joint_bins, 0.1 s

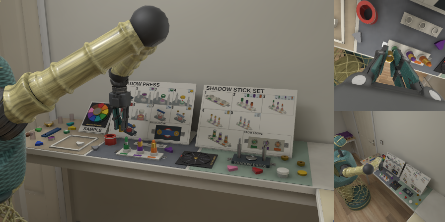R joints 131 40 49 126 -69 -64 42, 579 -129 128, -1 1 -100, 47 -88 -1, 17. Torso joints 575. Base. Camera -273 -1293 584, 67 69 -27, 71 -70 -1

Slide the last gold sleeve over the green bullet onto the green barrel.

128 129 126 128 126 129 128 29 128 128 128 128
